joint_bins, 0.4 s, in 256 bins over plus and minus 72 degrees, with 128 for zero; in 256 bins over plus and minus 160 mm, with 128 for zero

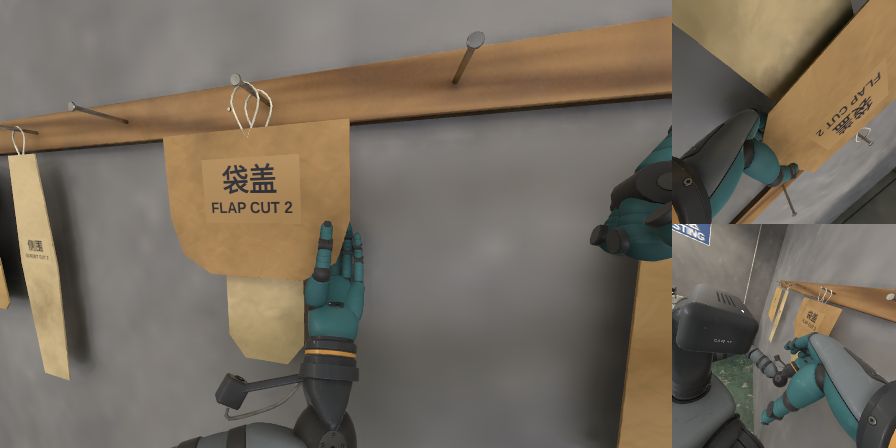R joints 18 112 89 96 144 -103 54, 89 -186 1414, 28 50 -82, 83 30 46, 96, tips 15 -12 123, 21 106 124, 4 106 125, -13 107 122, -28 104 102. L joints 98 -8 -90 91 -44 -74 -74, 405 -192 1400, 3 -9 100, -85 52 7, 40, tips 15 -19 124, 21 -74 125, 4 -74 125, -12 -75 122, -27 -77 109. Torso joints 743. Camera 133 -49 1447, 86 -49 -12, -49 -87 0

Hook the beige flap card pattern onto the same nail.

128 128 128 128 128 128 128 255 128 128 128 128 128 128 128 128 128 128 128 128 128 128 128 119 134 124 142 126 132 136 106 128 128 128 128 128 128 128 128 128 128 128 128 128 128 128 128
